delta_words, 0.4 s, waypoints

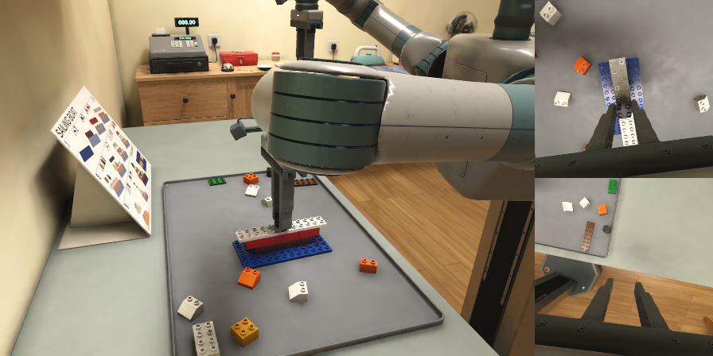R 109 203 1199, 0 100 0, -32 0 95, 43. L 29 416 696, 0 100 0, -32 0 95, 30. Camera 1295, 0 42 91, 100 0 0

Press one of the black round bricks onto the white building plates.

R right 0 tipaway 0 L right 1 down 6 tipaway 0 close 30
